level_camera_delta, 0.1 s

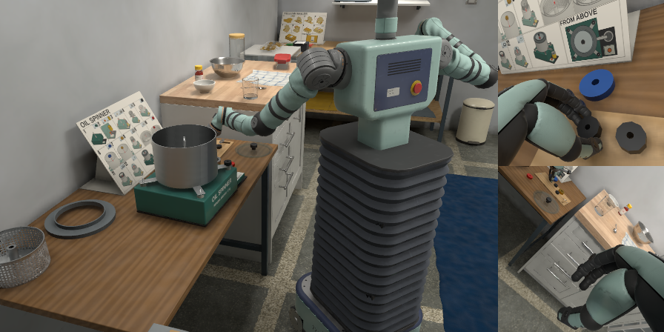R 628 425 1792, 0 100 0, -95 0 32, 33, tips 12 16 105, 21 62 105, 5 62 105. L -218 737 1668, -11 95 28, 89 -3 46, 25, tips 13 -20 104, 20 -59 105, 5 -58 105. Base. Camera 1501, 0 43 90, 100 1 0

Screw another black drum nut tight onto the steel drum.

R500500500t500500500m500500500 L500500500500500500492t500496500i500504500m500505500 B500500500
